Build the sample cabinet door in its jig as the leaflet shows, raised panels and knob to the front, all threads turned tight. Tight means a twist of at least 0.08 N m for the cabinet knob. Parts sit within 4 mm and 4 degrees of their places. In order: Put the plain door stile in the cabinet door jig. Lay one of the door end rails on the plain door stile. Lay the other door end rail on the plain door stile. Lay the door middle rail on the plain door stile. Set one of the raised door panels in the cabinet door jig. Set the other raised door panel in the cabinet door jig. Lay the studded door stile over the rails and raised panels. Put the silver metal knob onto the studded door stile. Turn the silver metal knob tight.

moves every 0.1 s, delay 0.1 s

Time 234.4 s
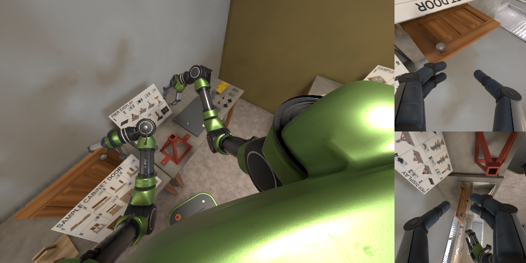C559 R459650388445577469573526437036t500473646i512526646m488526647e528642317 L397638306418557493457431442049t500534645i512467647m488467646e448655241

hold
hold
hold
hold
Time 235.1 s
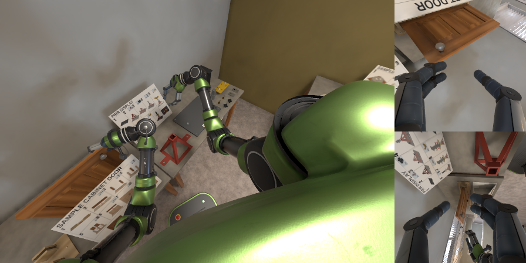C559 R459650388445577469573526437036t500473646i512526646m488526647e528642317 L397638306418557493457431442049t500534645i512467647m488467646e448655241

done
